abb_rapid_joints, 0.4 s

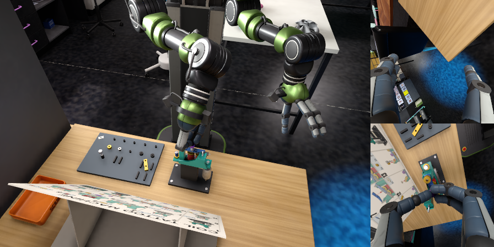R joints -42 22 78 -36 -79 -119, 540 99 1023, 2 -1 -100, -95 32 -2, 1, tips 0 -9 129, 12 6 129, -12 11 132. L joints 29 -16 118 0 -97 0, 413 404 1009, 61 33 -72, -63 -34 -69, 126, tips 0 75 145, 12 -74 147, -12 -74 147. Torso joints 816. Base. Camera 952 165 1533, -68 -13 -72, -20 98 1
T_ROB_R: MoveAbsJ [-41.5,21.8,78.0,-35.7,-79.0,-119.4], vmax, fine, tool0;
T_ROB_R: g_MoveTo 0.6;
T_ROB_R: Set_thumb [0.0,-9.3,129.4];
T_ROB_R: Set_index [11.5,5.7,128.7];
T_ROB_R: Set_middle [-11.5,11.0,131.9];
T_ROB_L: MoveAbsJ [28.8,-16.4,117.9,-0.1,-97.4,-0.3], vmax, fine, tool0;
T_ROB_L: g_MoveTo 126.1;
T_ROB_L: Set_thumb [0.0,75.2,145.4];
T_ROB_L: Set_index [11.5,-74.0,146.6];
T_ROB_L: Set_middle [-11.5,-74.0,146.5];
Set_torso [816.2];
Set_base [0.0,0.0,0.0];

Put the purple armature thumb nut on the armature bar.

T_ROB_R: MoveAbsJ [-41.0,23.0,75.4,-34.3,-78.9,-119.8], vmax, fine, tool0;
T_ROB_R: g_MoveTo 0.0;
T_ROB_R: Set_thumb [0.0,-6.0,127.2];
T_ROB_R: Set_index [11.5,5.8,128.6];
T_ROB_R: Set_middle [-11.5,4.1,128.0];
T_ROB_L: Set_index [11.5,-74.1,146.5];
T_ROB_L: Set_middle [-11.5,-74.1,146.5];
Set_base [0.0,-0.1,0.0];
